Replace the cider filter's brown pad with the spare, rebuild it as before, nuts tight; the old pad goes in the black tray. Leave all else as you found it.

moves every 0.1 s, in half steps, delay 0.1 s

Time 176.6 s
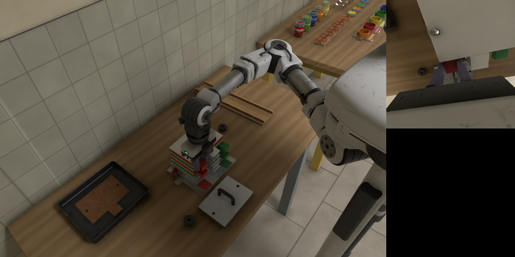C544 R494685397500600500566500575029e561626459

R500500500
hold
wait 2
R500488500500500500496
R500476500
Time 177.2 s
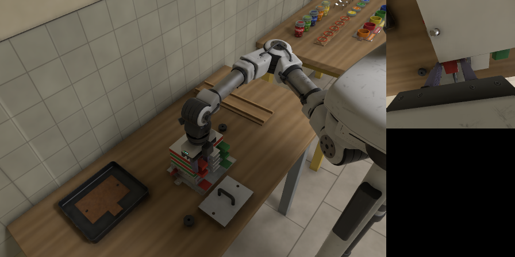C544 R494686397500600500566500575044e561627459

R500466500
R503462498
R510472489
R521490477
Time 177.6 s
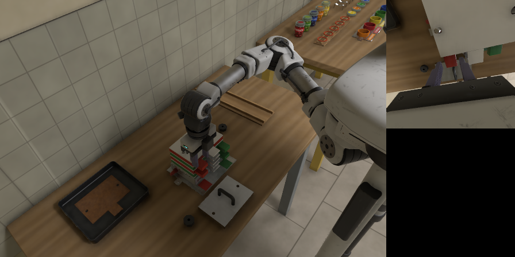C544 R495679397500600500566500575040e561624459

R538510462
R551526449500502500500
R559540440
R559548437
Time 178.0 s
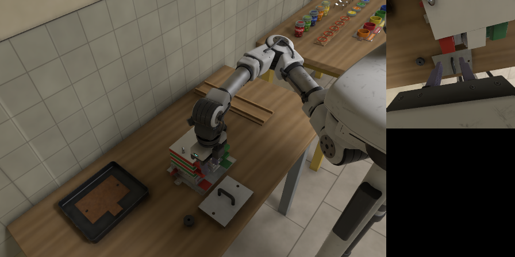C544 R502681390499600500567500575040e561623459

R551552447
R540552458
R524542478
R511530491
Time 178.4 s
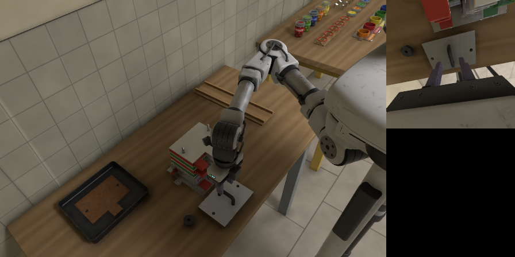C544 R513692378500600500567500574040e557625458

R502514499
hold
hold
R500500500
hold
